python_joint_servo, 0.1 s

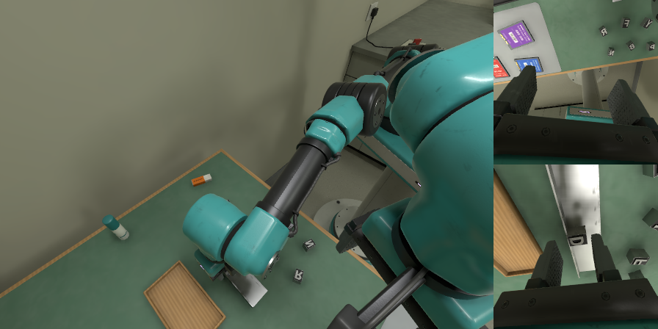R joints -26 84 28 -18 77 100, 802 104 852, 1 1 -100, -93 -37 -1, 40. L joints -9 29 87 -21 68 18, 648 276 1098, 0 0 -100, 0 -100 0, 94. Camera 812 281 1386, -23 -61 -76, -92 38 -2
right.servo_j([-0.451, 1.473, 0.489, -0.319, 1.342, 1.740])
right.gripper.move(0.040)
left.servo_j([-0.157, 0.509, 1.521, -0.372, 1.192, 0.307])
left.gripper.move(0.094)

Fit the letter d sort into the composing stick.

right.servo_j([-0.467, 1.413, 0.513, -0.314, 1.379, 1.743])
